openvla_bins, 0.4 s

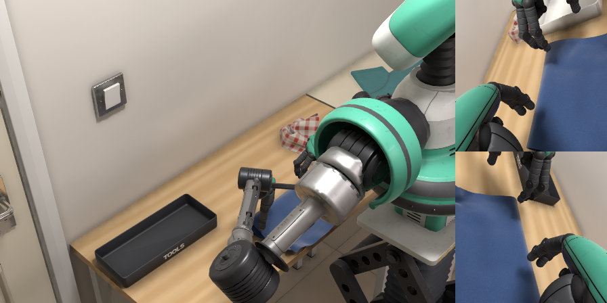R 240 60 1747, 1 78 63, -99 9 -10, 80, tips 15 -1 124, 24 94 126, 6 95 125, -10 40 66, -22 39 60. L 92 146 1641, 1 77 64, -17 63 -76, 81, tips 15 1 124, 23 -94 126, 7 -95 125, -10 -41 66, -21 -40 60. Base. Camera 1227, -3 -78 -62

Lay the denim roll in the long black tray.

121 123 137 120 173 162 214 128 128 128 128 128 128 128 128 128 128 128 128 128 128 128 118 125 135 126 90 85 213 128 128 128 128 128 128 128 128 128 128 128 128 128 128 128 128 128 128
